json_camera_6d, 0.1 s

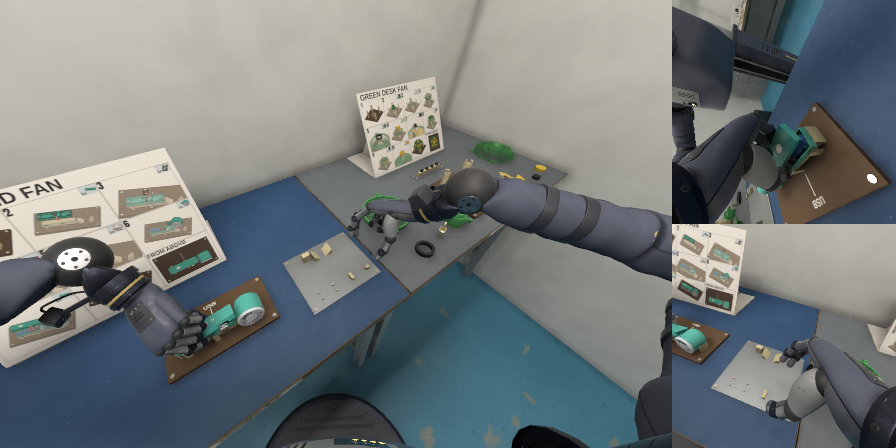R 65 42 492, -39 80 46, -57 -60 56, 62, tips 15 8 124, 24 85 125, 6 85 125, -10 40 66, -21 39 59. L -261 209 440, 38 40 84, -55 -63 55, 10, tips 9 -30 122, 15 -65 124, 7 -45 63, -10 -43 56, -22 -42 51. Base. Camera 504, 0 -70 -71
{"right": {"position": [0.065, 0.042, 0.492], "rotation": [-0.723, 0.048, -0.690, -0.573, -0.599, 0.559], "gripper": 0.062, "thumb": [0.015, 0.008, 0.124], "index": [0.024, 0.085, 0.125], "middle": [0.006, 0.085, 0.125], "ring": [-0.010, 0.040, 0.066], "little": [-0.021, 0.039, 0.059]}, "left": {"position": [-0.261, 0.209, 0.440], "rotation": [-0.743, 0.669, 0.021, -0.552, -0.629, 0.547], "gripper": 0.010, "thumb": [0.009, -0.030, 0.122], "index": [0.015, -0.065, 0.124], "middle": [0.007, -0.045, 0.063], "ring": [-0.010, -0.043, 0.056], "little": [-0.022, -0.042, 0.051]}, "base": [0.000, 0.000, 0.000]}

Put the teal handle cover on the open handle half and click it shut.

{"right": {"position": [0.064, 0.041, 0.495], "rotation": [-0.723, 0.046, -0.689, -0.573, -0.596, 0.562], "gripper": 0.062, "thumb": [0.015, 0.008, 0.124], "index": [0.024, 0.086, 0.125], "middle": [0.006, 0.086, 0.125], "ring": [-0.010, 0.041, 0.065], "little": [-0.021, 0.039, 0.059]}, "left": {"position": [-0.261, 0.219, 0.456], "rotation": [-0.745, 0.667, 0.014, -0.546, -0.622, 0.561], "gripper": 0.000, "thumb": [0.017, -0.052, 0.115], "index": [0.020, -0.040, 0.115], "middle": [0.007, -0.045, 0.063], "ring": [-0.010, -0.043, 0.056], "little": [-0.021, -0.042, 0.051]}, "base": [0.000, 0.000, -0.001]}
